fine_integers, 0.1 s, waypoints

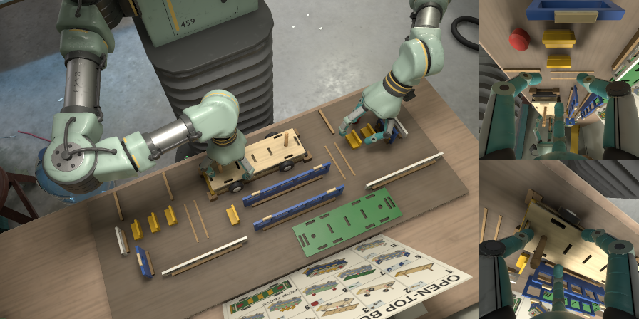R 376 -70 78, 1 -1 -100, -1 100 -1, 82, tips 0 -52 146, 42 23 147, -41 22 147. L 425 257 91, 0 -43 -90, 87 45 -22, 64, tips 0 40 147, 34 -20 147, -34 -20 147. Base. Camera 781 -131 914, -44 9 -89, 38 92 -9
37621,-6964,7820,-117,31355,-108,8184,0,-5234,14647,4232,2310,14673,-4084,2161,14716,42487,25686,9099,14398,24753,-5652,6359,0,4003,14652,3436,-1978,14696,-3437,-1990,14681,0,0,0

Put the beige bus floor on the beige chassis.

37540,-6902,10187,-135,31335,-130,6769,0,-5261,14644,3642,2200,14581,-3642,2080,14585,42364,25759,9110,14507,24754,-5663,6343,0,4015,14674,3463,-2007,14702,-3464,-2018,14687,25,53,-4
